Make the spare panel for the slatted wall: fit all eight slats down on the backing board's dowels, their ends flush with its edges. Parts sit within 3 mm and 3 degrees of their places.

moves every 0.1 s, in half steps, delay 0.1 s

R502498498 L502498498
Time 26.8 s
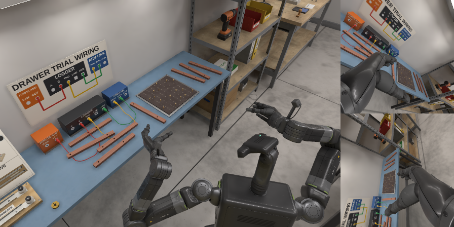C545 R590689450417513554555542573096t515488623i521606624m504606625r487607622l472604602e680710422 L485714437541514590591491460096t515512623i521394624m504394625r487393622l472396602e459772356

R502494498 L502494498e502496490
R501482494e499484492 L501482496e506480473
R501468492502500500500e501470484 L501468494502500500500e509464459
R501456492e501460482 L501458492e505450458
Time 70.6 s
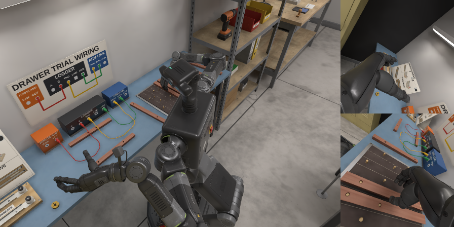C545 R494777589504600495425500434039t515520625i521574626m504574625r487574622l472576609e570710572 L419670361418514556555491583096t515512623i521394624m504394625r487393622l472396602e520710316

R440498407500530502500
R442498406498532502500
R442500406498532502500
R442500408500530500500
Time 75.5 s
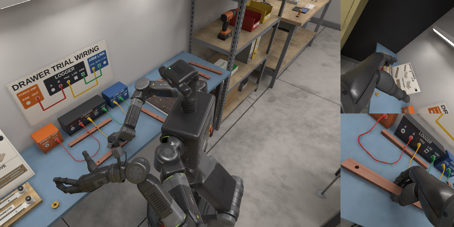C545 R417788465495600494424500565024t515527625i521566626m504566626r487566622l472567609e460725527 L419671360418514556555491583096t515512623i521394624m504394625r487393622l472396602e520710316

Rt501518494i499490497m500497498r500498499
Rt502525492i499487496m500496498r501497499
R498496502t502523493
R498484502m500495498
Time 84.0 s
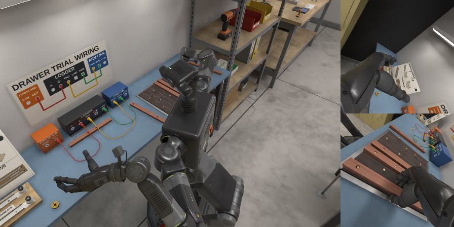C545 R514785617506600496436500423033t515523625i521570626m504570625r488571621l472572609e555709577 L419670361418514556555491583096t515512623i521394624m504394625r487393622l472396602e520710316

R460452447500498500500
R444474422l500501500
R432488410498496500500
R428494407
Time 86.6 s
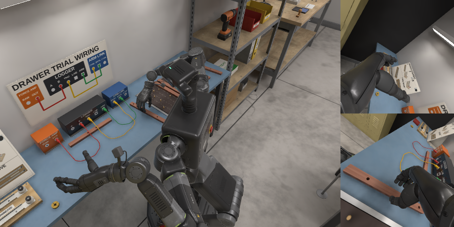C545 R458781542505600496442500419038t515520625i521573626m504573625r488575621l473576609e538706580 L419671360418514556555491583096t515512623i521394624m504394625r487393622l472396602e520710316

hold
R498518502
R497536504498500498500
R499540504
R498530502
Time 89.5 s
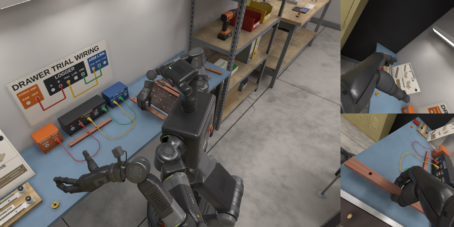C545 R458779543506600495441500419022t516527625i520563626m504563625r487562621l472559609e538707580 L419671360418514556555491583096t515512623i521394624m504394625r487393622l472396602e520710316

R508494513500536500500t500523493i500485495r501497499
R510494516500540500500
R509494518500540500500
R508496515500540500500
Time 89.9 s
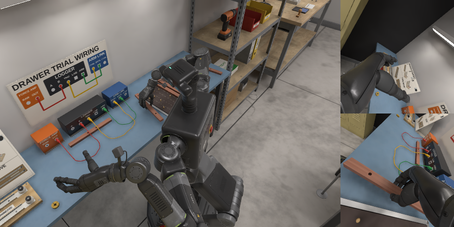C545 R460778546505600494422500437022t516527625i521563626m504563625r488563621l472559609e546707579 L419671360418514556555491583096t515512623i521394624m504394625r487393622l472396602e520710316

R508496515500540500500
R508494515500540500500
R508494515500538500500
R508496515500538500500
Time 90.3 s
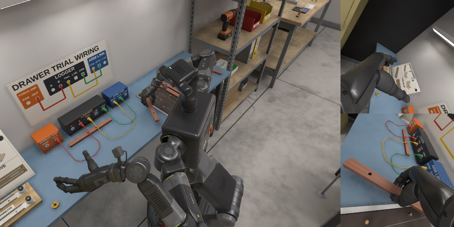C545 R462777549502600493407500462022t516527625i521563626m504563625r488563621l472559609e554707577 L419671360418514556555491583096t515512623i521394624m504394625r487393622l472396602e520710316

R510498516498540500500
R510498516498540500500t499523492
R509496518500540500500
R507496517500540500500
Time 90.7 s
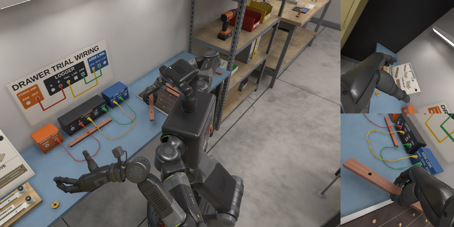C545 R465777552500600492401499490022t516527625i521563626m504563625r488563622l472559609e560707576 L419671360418514556555491583096t515512623i521394624m504394625r487393622l472396602e520710316

R508498515500540500500e522506489
R508498515500540500500e520508491
R508498515500540500500e515506492
R508498515500540500500e511502494
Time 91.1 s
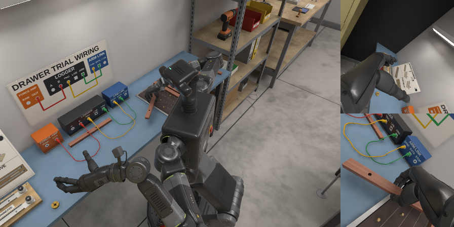C545 R467777555497600492402499519022t515527624i521563626m504563625r488563622l472559609e565708574 L419671360418514556555491583096t515512623i521394624m504394625r487393622l472396602e520710316

R510498516500540500500
R508498515500540500500
R508500515498540500500
R508500513498540500500
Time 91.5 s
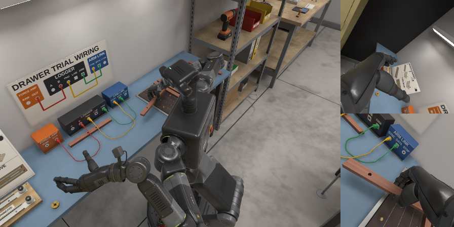C545 R469776559495600493412499547022t515527624i521563626m504563625r488563622l472559609e566709573 L419671360418514556555491583096t515512623i521394624m504394625r487393622l472396602e520710316

R510500516500540500500
R510500516500540500500
R508500515500540500500
R508498515500538500500
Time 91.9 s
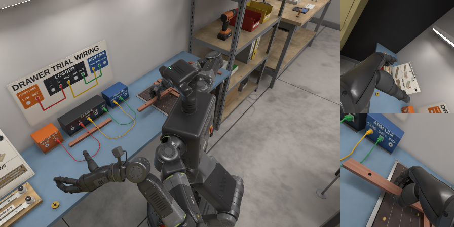C545 R471777562492600494429499570022t515527624i521563626m504563625r488563622l472559609e564709574 L419671360418514556555491583096t515512623i521394624m504394625r487393622l472396602e520710316

R508498515500538500500
R508500513500540500500
R508500513500540498500
R508498515500540498500
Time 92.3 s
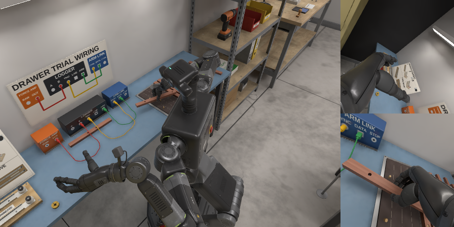C545 R473777565491600497452498588022t515527624i521563626m504563625r488563622l472559609e560708576 L419671360418514556555491583096t515512623i521394624m504394625r487393622l472396602e520710316

R508498515500540500500
R508500515500540500500e470492509
R508500515500540500500e468492509
R508500515500538500500e468490507
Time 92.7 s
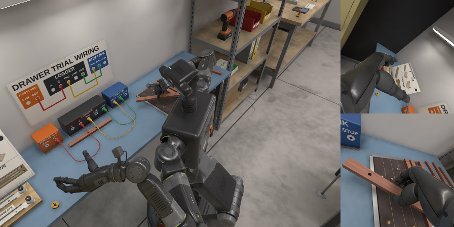C545 R475776568490600499479499598022t515527624i521563626m504563625r488563622l472559609e554707578 L419670360418514556555491583096t515512623i521394624m504394625r487393622l472396602e520710316

R508502515500538500500
R508500515500540500500
R508502515500540500500
R508502515500540498500
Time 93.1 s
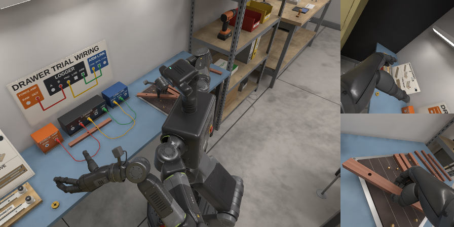C545 R477777571490599502508499600022t515527624i521563626m504563625r488563622l472559609e547706579 L419671360418514556555491583096t515512623i521394624m504394625r487393622l472396602e520710316

R508502515500540500500
R508502515500540500500
R508502515500540500500
R508502515500538500500
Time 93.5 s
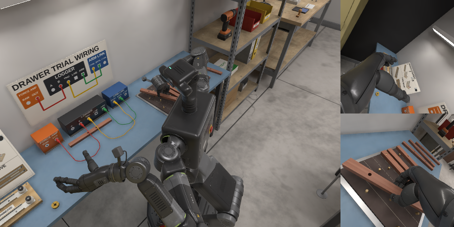C545 R479778575491599505537499593022t515527624i521563626m504564625r488563622l472559609e542706580 L419671360418514556555491583096t515512623i521394624m504394625r487393622l472396602e520710316

R508504513500538500500
R508506513500534500500
R507510517500524498500
R511512520500514498500t499523493m500496498r500495498e502496500
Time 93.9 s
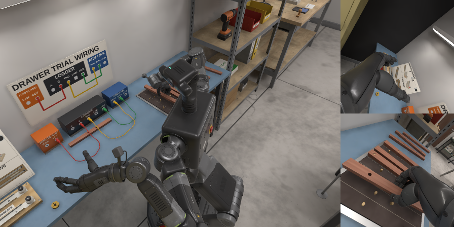C545 R481779578492599508559499580022t515527624i521563626m504563625r488563622l472559609e538706580 L419671360418514556555491583096t515512623i521394624m504394625r487393622l472396602e520710316

R508508515
hold
hold
hold
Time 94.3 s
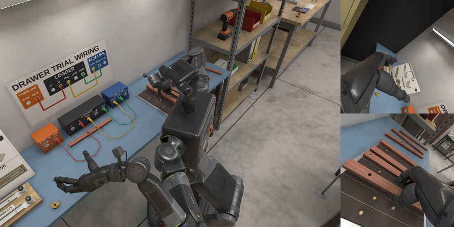C545 R483780580493599508562498578022t515527624i521563626m504564625r487563621l472559609e538706580 L419671360418514556555491583096t515512623i521394624m504394625r487393622l472396602e520710316

hold
R498498500
hold
R496498499
R496498499
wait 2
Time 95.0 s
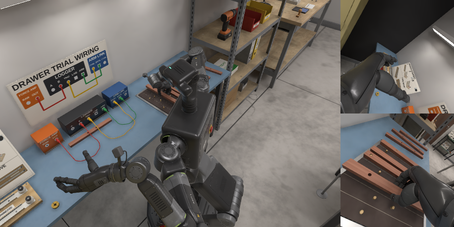C545 R482780580493599508562498578022t515527624i521563626m504564625r487563621l472559609e538706580 L419671360418514556555491583096t515512623i521394624m504394625r487393622l472396602e520710316

R500502500498502502500
R500506500
R500508500498502500500
R500510500
R498510502
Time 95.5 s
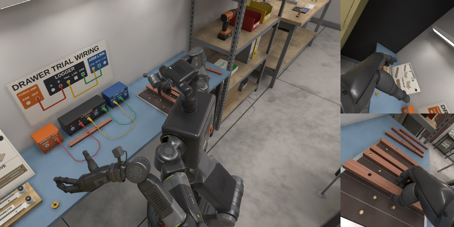C545 R483781580492599507563499577022t515527624i521563626m504564625r487563621l472559609e538706580 L419671360418514556555491583096t515512623i521394624m504394625r487393622l472396602e520710316

R498508502
R498504500
hold
hold
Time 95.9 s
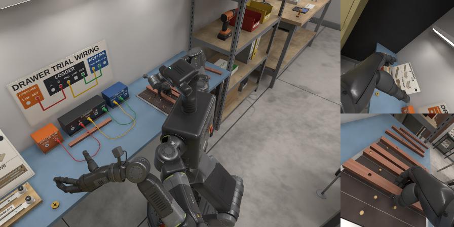C545 R483783580493599507563499577022t515527624i521563626m504564625r487563621l472559609e537706580 L419671360418514556555491583096t515512623i521394624m504394625r487393622l472396602e520710316

R498504500
R498508500502500500500t499517496i500489497m500497500r501497499
R498508502t500506499i500496499m500499500r500499500
Rt500499500i500501500m500501500r500501500l500501500
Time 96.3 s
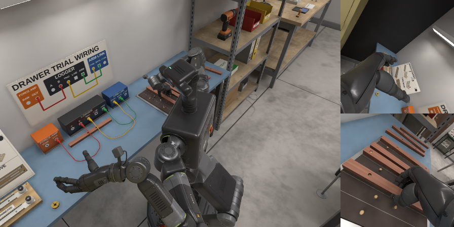C545 R483784580492599508563499577022t515526625i521563626m504564625r488563621l472559609e537706580 L419671360418514556555491583096t515512623i521394624m504394625r487393622l472396602e520710316

Ri500501500r500501500l500502500
Rt500499500i500502500m500502500r500502500l500503500
Rt500498500i500502500m500503500r500503500l500503500
Rt500496500i500506500m500506500r500506500l500507500
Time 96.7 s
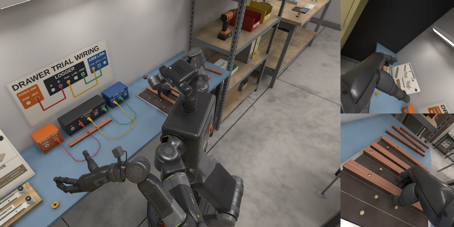C545 R483785580492599508563499577027t515524625i521565626m504565625r487565622l472561609e537707580 L419671360418514556555491583096t515512623i521394624m504394625r487393622l472396602e520710316

Rt500497499i500506499m500504500l500509500
Rt500500499i500504499l500509500
Rt500502500l500506500
Rr500501500
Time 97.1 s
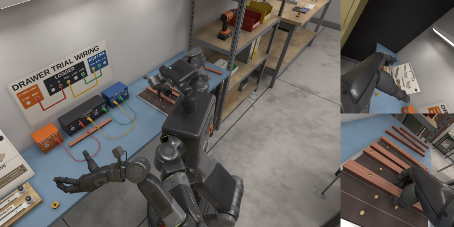C545 R483785580492599508563499577034t515522624i521571625m504570625r487570622l472571609e537707580 L419671360418514556555491583096t515512623i521394624m504394625r487393622l472396602e520710316

Ri500499500
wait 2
R495474495500496500500t500498500i500503500m500503500r500503500l500503500
R484452487500492500500
R459452467500482500500r500502500l500502500
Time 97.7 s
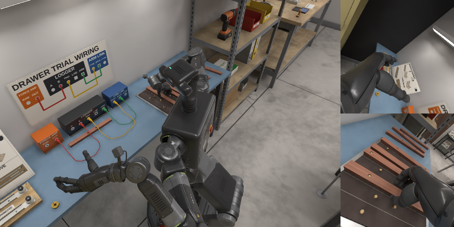C545 R482781579492599508562499579034t515522625i521572625m504571625r487572622l472574609e537706580 L419671361418514556555491583096t515512623i521394624m504394625r487393622l472396602e520710316

R436468447498472498500
R419484434498466498500e419484497
R414494431500466500500e410484492
R416500432500466500500e406490483
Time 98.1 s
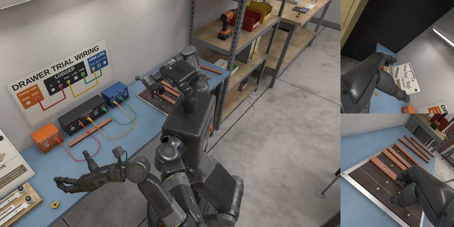C545 R469776568492599505545499589037t515521625i521573625m504573625r487574622l472575609e527704580 L419671360418514556555491583096t515512623i521394624m504394625r487393622l472396602e520710316

R416500430498466500500
R418500432498466500500
R416498432498466500500
R416500432500466500500
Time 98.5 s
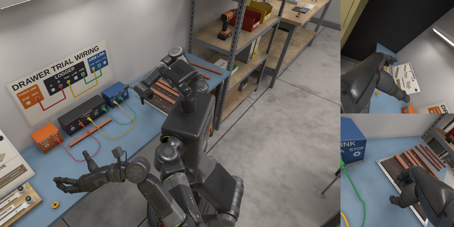C545 R451775553491600503522499598037t515521625i521573625m504573625r487574622l472575609e508702575 L419671360418514556555491583096t515512623i521394624m504394625r487393622l472396602e520710316

R416500432500466500500e420494459
R416500432498466500500e424492455
R416500432498466500500e430494454
R418500432500466500500
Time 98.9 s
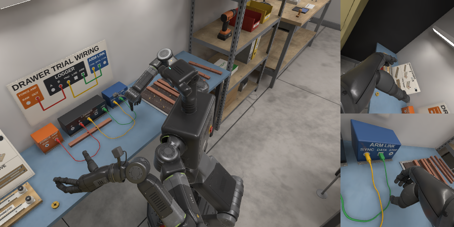C545 R433775538492600500497499600037t515521625i521573625m504573625r487574622l472575609e491701567 L419671360418514556555491583096t515512623i521394624m504394625r487393622l472396602e520710316

R416498432500464500500
R416500434498466500500
R416500434498466500500e446500447
R417500434500466500500e450498445
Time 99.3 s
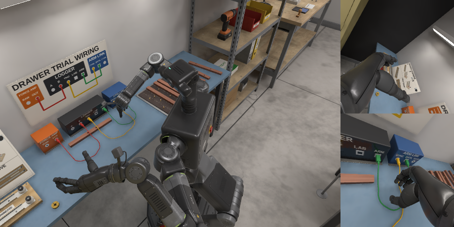C545 R415776524493600498472500596037t515521625i521573625m504573625r487574622l472575609e477702557 L419671360418514556555491583096t515512623i521394624m504394625r487393622l472396602e520710316

R418498432500466502500e452504444
R418500432500466502500e457506442
R417500434500466500500e459508441
R416498434500466500500e462508437
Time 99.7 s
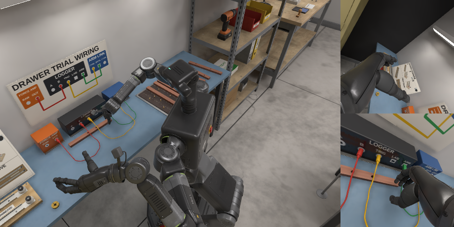C545 R398776509494600497449500586037t515521625i521573625m504573625r487574622l472575609e467703545 L419671360418514556555491583096t515512623i521394624m504394625r487393622l472396602e520710316

R417502434500466500500e466510436
R419498434500466502500
R425500439500470502500
R437500451500474502500
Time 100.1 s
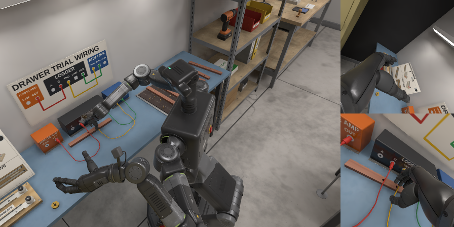C545 R381776494496600495430500571037t515521625i521573625m504573625r487574622l472575609e459705531 L418671360418514556555491583096t515512623i521394624m504394625r487393622l472396602e520710316

R453500464500480500500
R475498482
R492498497498498502500
hold
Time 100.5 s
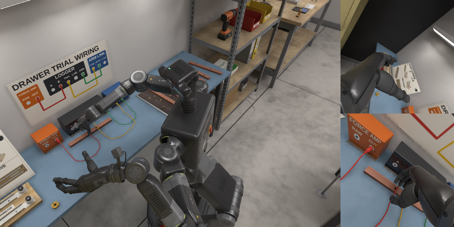C545 R372776487497600495422500562037t515521625i521573625m504573625r487574622l472575609e455708521 L418671360418514556555491583096t515512623i521394624m504394625r487393622l472396602e520710316

hold
hold
R500500502
hold
R501500504
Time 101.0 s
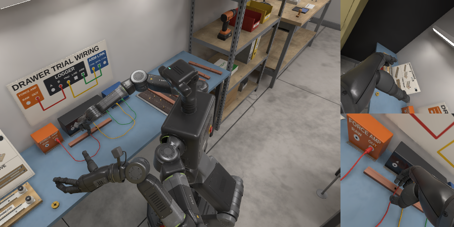C545 R372776487496600494422500562037t515521625i521573625m504573625r487574622l472575609e456708522 L419671360418514556555491583096t515512623i521394624m504394625r487393622l472396602e520710316

R501500504
hold
hold
hold
B501504498
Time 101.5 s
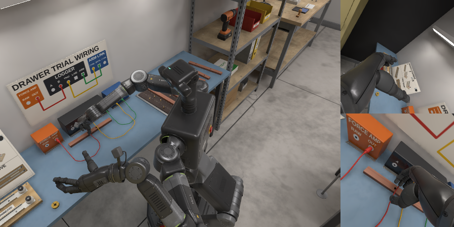C545 R372776488496600494422500562037t515521625i521573625m504573625r487574622l472575609e456708522 L419671360418514556555491583096t515512623i521394624m504394625r487393622l472396602e520710316

B503514493
B505527486
B507538481
B509543479
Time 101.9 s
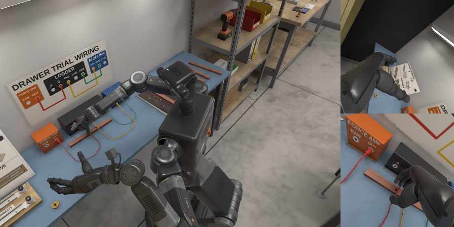C545 R371775487495600494423500564037t515521625i521573625m504573625r487574622l472575609e454708518 L415670359420514558557491582096t515512623i521394624m504394625r487393622l472396602e514710311

B509542480
B507533483
B504520489
hold
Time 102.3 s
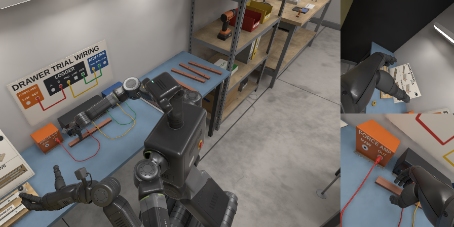C545 R362776478496600495427500569037t515521625i521573625m504573625r487574622l472575609e449708507 L397672347424514563562490578096t515512623i521394624m504394625r487393622l472396602e497710297

hold
hold
hold
hold
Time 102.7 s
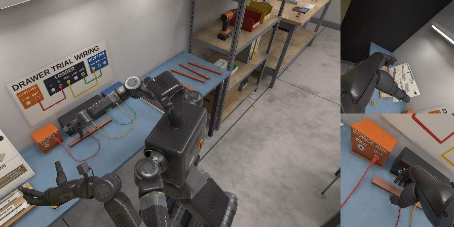C545 R363775481495600494428500569037t515521625i521573625m504573625r487574622l472575609e449708507 L399670350424514563562491578096t515512623i521394624m504394625r487393622l472396602e495709296

hold
hold
R503500507500500500500
hold
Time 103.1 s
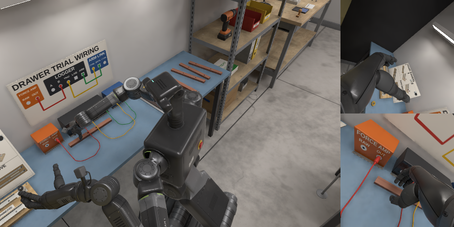C545 R363776479495600495428500569037t515521625i521573625m504573625r487574622l472575609e449708506 L397671348424514563562491578096t515512623i521394624m504394625r487393622l472396602e495710296

R500498502
R500500502
R492512509
R483530519
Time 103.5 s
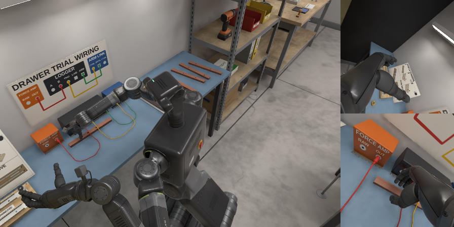C545 R363776480495600495427500569037t515521625i521573625m504573625r487574622l472575609e449708506 L398671348424514563562491578096t515512623i521394624m504394625r487393622l472396602e495710296

R481542519e498546486
R485546516e502554488
R494544509e504546490
R497532504e504534490
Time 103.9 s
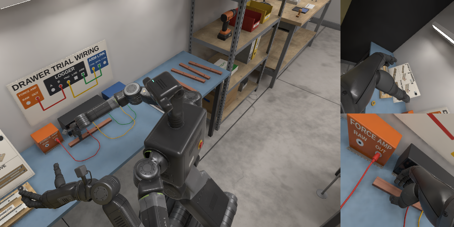C545 R359785483496600495428501569037t515521625i521573625m504573625r487574622l472575609e448716504 L398671348424514563562491578096t515512623i521394624m504394625r487393622l472396602e495710296

R500518500
hold
hold
Rt500503500i500498500m500498500r500498500l500499500
